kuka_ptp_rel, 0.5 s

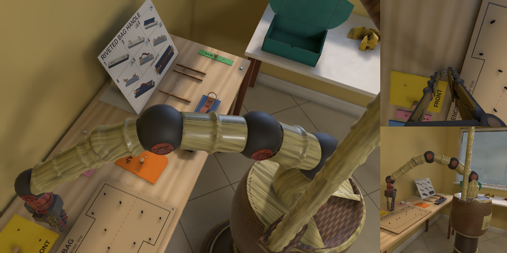R joints -51 60 10 60 0 50 -78, 516 596 31, 0 0 -100, -78 -62 0, 24. Torso joints 266. Base. Camera -32 624 1172, 38 -45 -81, -69 -72 7

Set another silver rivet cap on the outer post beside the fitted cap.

PTP_REL {A1 0.05, A2 0.43, A3 0.17, A4 -0.20, A5 0.01, A6 -0.36, A7 -0.06}
